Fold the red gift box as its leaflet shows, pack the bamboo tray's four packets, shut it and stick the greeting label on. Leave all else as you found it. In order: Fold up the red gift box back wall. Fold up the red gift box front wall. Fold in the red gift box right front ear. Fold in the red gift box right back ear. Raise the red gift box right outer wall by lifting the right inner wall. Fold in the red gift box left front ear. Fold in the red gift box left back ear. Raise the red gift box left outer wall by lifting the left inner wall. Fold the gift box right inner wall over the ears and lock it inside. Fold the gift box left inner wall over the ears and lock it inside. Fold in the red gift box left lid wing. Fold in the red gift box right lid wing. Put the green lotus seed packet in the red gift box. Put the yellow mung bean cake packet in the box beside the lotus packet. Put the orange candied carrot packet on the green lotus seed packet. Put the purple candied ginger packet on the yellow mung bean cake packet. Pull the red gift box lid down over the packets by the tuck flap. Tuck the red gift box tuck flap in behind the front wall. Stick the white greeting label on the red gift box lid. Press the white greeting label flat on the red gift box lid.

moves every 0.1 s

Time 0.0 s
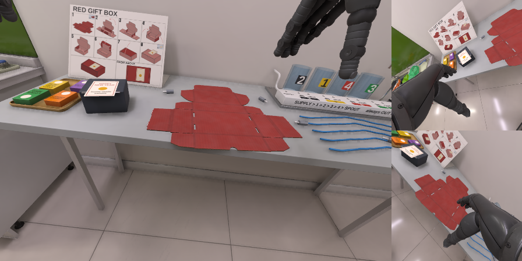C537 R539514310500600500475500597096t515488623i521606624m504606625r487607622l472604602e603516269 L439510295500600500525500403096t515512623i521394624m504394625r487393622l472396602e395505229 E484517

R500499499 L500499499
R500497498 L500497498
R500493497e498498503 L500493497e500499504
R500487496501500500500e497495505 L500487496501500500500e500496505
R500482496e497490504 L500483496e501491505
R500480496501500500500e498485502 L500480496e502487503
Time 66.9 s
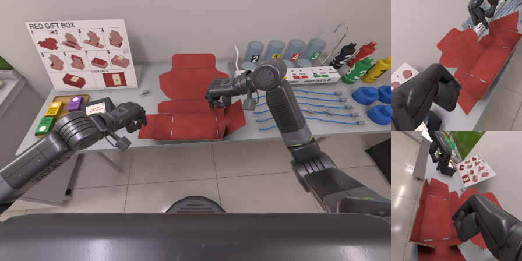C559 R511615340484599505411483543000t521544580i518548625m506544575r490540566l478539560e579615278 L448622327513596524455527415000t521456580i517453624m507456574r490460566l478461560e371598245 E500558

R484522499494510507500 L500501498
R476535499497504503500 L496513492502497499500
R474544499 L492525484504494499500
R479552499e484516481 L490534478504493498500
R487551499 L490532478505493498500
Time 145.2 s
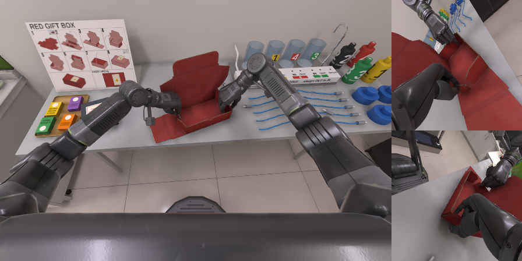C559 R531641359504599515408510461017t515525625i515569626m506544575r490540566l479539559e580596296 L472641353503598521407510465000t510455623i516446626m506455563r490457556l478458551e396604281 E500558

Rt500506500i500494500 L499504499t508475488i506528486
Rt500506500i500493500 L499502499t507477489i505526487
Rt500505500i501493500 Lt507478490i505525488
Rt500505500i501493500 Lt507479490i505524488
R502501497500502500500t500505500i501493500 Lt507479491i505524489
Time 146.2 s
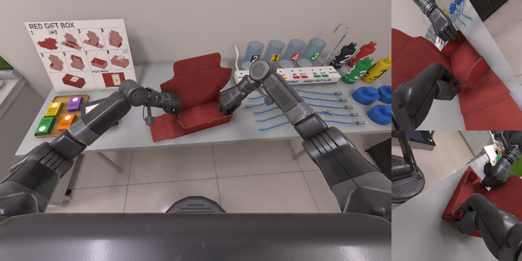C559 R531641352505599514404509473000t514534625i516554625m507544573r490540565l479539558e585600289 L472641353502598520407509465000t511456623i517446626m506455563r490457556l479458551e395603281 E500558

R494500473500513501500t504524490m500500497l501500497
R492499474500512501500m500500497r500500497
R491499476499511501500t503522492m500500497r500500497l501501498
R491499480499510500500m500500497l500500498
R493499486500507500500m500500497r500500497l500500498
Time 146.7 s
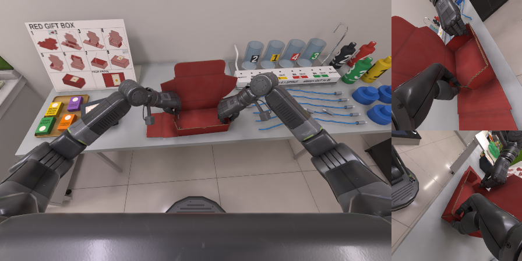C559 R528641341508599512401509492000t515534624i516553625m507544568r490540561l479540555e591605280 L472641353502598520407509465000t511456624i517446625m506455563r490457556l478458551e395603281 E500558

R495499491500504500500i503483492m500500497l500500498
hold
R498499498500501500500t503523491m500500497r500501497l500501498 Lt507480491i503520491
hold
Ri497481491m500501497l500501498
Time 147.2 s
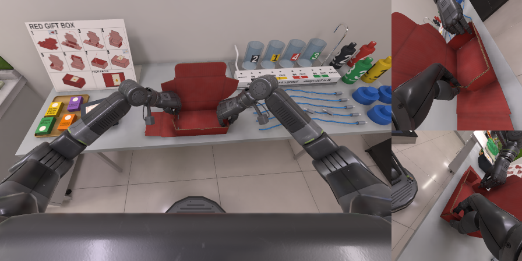C559 R527641340508599513401509495000t518535624i523553625m507544564r490541557l478541552e592606278 L472641353502598520407509465000t510456623i516446625m506455563r490457556l478458551e395603281 E500558

hold
Rr500501499l500501499 L502502499
L505501500
L509500500
Rt502522492i501482492r500502499 L512500500
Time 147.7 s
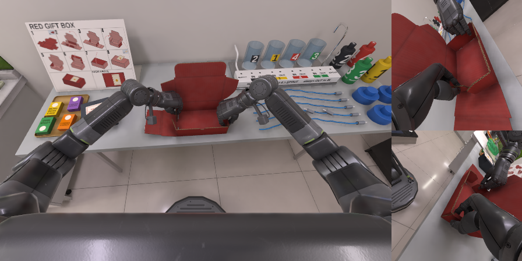C559 R527641340508599512401509495000t516535624i519554625m507545563r490542556l478542551e592606278 L474640353502598519407509465000t511457624i516446625m506455563r490457556l478458551e397604282 E500558

L512500500
L511500500
L509500500
L506500499
hold
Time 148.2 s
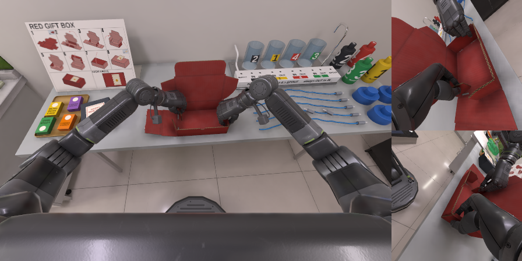C559 R527641339508599512401509494000t515535625i516553625m507545563r490543556l478542551e592606278 L477640354502598520407509464000t512457624i516446626m506455563r490457556l479459551e399604283 E500558

hold
R503499500t502512497i501491497 L502499499500502500500t503489496i502511496
R505498500t500499500i499500500 L502499499501503501500t499500500i500501500
R505498501501500500500i500501500 L503499499503504502500t500501500i500499500
R503498501503499499500t500498500 L503499499505506504500t500501500i500498500
R500498503504499499500t501499499i500501499 L504499498507508505500t501502500
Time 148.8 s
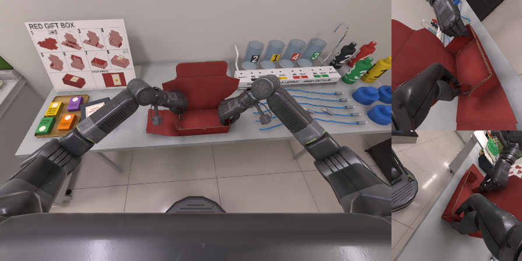C559 R528641340508599514401509494004t515532625i516556626m507545563r490543556l478542551e593606278 L478640354500597523405507469000t512460624i516444626m506455563r490457556l478458551e400604284 E500558

R499499504505499499500t501498499i500501499 L504499498509509505500t500502500i499497500
R497499507505500499500t501494499i499510499m500499504r500498504l500499503 L504500497510510505500t502510500i499492500m500501504r500501502l500501501
R496500509505500498500t501489499i499518499 L503500497510510504500t503517499i499487499r500502506l501502505
R495500512505500498500t500483499i499525499m500499508r500498507l501498506 L503500497510510504500t503517500i500486500m500501508r500501505l500501504
R494500512506499498500t500479499i500528498m500500505l500499503 L503500496510510504500t501511500m500500505r500501503l500501503
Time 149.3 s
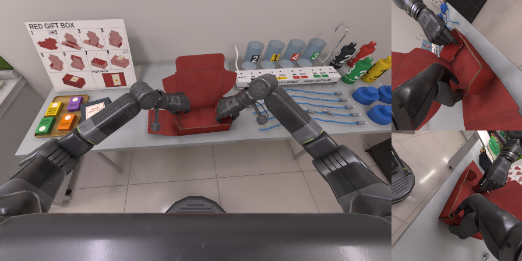C559 R527641344511597521401512494024t516519624i515573624m507544567r490541560l478540554e591606279 L480640354498592539401503486015t514475624i515432625m506456567r490459561l479460555e399603284 E500558

R495501511506499499500t500488500i501524497m499500506l500500503 L504500496510510504500i500496500m500500503r500500502l500500502
R495502509506499499500t500496500i501512499m499500504r500500502l500500502 L504500496510510503500t500501500m500500504
R496504508505499500500i500497502r500500502 L505500496509509502500r500500502l500500502
R496505505505499500500i499490503m500500502 L504500496508508500500m500500502r500500502l500500502
R496508504t499502500r500500502l501500501 L503500496508508500500m500500502
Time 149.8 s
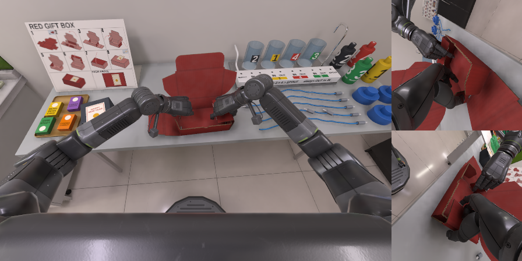C559 R525642350511595530401514494044t516507624i515589625m506543572r490541565l478540558e589607280 L482641353501585553400500502022t514480624i515428625m506456573r490459563l478460557e397603282 E500558

R496510502t499503501m500500503 L502500497507508499500m500500501r500500502l500500502
R496512501m500500503 L503500498506506499500
R496512500t500503501m500500503l500499501 L504500500504503500500l501500501
R495510499t500503500 L506499501503502500500r500501501
R495510498 L509498502502501500500t501499500
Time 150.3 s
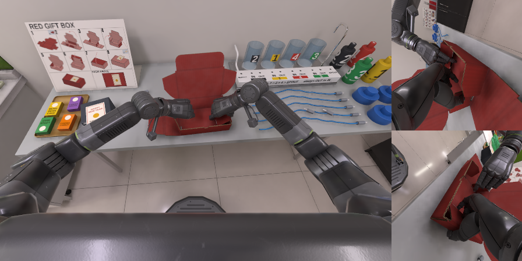C559 R523646351511594532401514494042t514507624i515585625m506543574r490541566l479539559e587608280 L484641352506580560401500511022t515480624i515428625m506457574r490459565l479460559e396604281 E500558

R495510497t501504500 L511499505
R494510497t501505500 L513500508t500498500
Rt502506501m501500502 L513500512
L513500513
Rt502507501i502500501 L510500514
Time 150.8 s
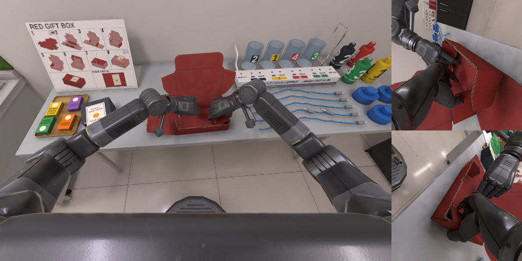C559 R521647351510594532401513494042t514507624i514584625m507544575r490541566l479539559e586609280 L490641357507579561401500511022t515479624i515428625m506457574r490460566l479460559e402605286 E500558

Rm500500501 L507500513
L504500510
Rt502508500i502500500 L501500507
Rt501505500i501497500m499499499
Rt501509500i501492500m499500497r500500498l500501498 L499499501
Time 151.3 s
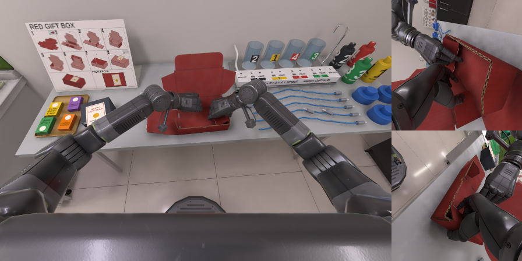C559 R521647351510594532401513494041t514508624i514584625m507544575r490541566l479539559e586609280 L492641361506579561401500511021t515478624i515428625m506457574r490460566l479460559e405604288 E500558

Rt501510500i501491500r500500497l501500497 L496498493497499500500
Rt501507500i501494500m500500497l501501497 L491498485493498500500
Rt501505501i501496500m500500497r500500497l501501498 L484498482488495501500
Rt501503501i501499500m500500497r500500497l500500498 L478498484486493501500
Rt501503501m500500497l500500498 L474497491485492500500t500501500
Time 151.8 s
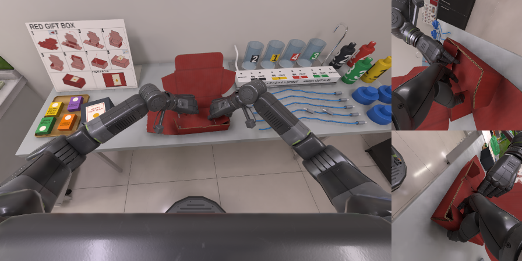C559 R521647351510594532401513494041t514507624i514581625m506545570r491541562l479540556e586609280 L487641355502586550400500505020t515478624i515428625m506457574r490460566l479460559e401603287 E500558

Rt501503500i501501500m500499499r499500499l500500499 L472498497484493500500
Rr499500501l500500501 L472499504484493500500
Rm500499502r500500502l500500502 L475499503484492500500
Rt501503501i501502501r500500502l500500502 L485498478483492499500
Rt501502501m500500503r500500502l500500502 L496497452482492498500
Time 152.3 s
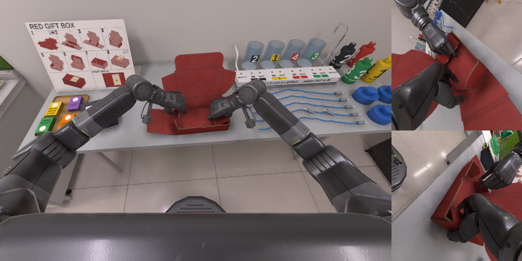C559 R521647351510594532401513494041t514506624i514581625m506544570r490540562l479540556e586609280 L475640351498597526400500492021t515479624i515428625m506457574r490460566l479460559e397599286 E500558

L504498460482493498500
L510499488482494498500
Rr500500501 L516499509483495498500
Rl501500501 L521499512484496497500
Rm500500502 L523499507487496497500
